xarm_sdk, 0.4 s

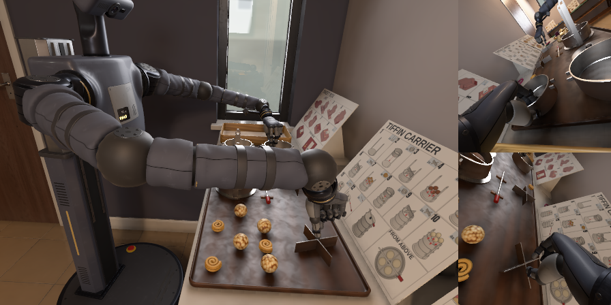R 712 -207 67, 16 -6 -99, 35 94 0, 10, tips 15 29 125, 15 65 125, 6 44 74, -10 40 66, -21 39 60. L 592 413 39, 17 -33 -93, -43 82 -37, 0, tips 15 -40 124, 24 -55 125, 6 -56 125, -10 -43 56, -22 -42 51. Base. Camera 574 -708 454, -15 91 -39, 98 18 3
right.set_servo_cartesian([712.3, -207.1, 67.2, 179.9, 9.6, 159.5])
right.set_gripper_position(91)
right.move_thumb(15.2, 29.0, 124.5)
right.move_index(15.0, 64.6, 125.3)
right.move_middle(6.4, 43.9, 74.2)
right.move_ring(-9.7, 40.0, 66.1)
right.move_little(-21.1, 39.0, 59.7)
left.set_servo_cartesian([591.9, 412.6, 39.1, -158.0, -0.2, -152.1])
left.set_gripper_position(0)
left.move_thumb(14.7, -40.4, 124.4)
left.move_index(23.8, -54.9, 125.4)
left.move_middle(5.9, -56.0, 125.1)
left.move_ring(-10.0, -43.4, 55.5)
left.move_little(-21.9, -41.7, 50.8)
base.move(0.0, 0.0, 0.0)

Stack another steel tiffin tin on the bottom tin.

right.set_servo_cartesian([712.3, -207.9, 57.9, 179.9, 9.8, 159.5])
right.set_gripper_position(94)
right.move_thumb(15.2, 28.8, 124.5)
right.move_index(14.8, 65.1, 125.4)
right.move_middle(6.3, 43.8, 74.2)
right.move_ring(-10.0, 40.0, 66.4)
right.move_little(-20.6, 39.0, 60.1)
left.set_servo_cartesian([591.5, 412.8, 39.6, -157.8, -0.2, -152.2])
left.set_gripper_position(4)
left.move_thumb(17.0, -59.2, 117.1)
left.move_index(21.7, -45.5, 121.7)
left.move_middle(5.4, -48.0, 121.0)
left.move_ring(-10.4, -42.8, 55.6)
left.move_little(-21.3, -41.2, 51.2)
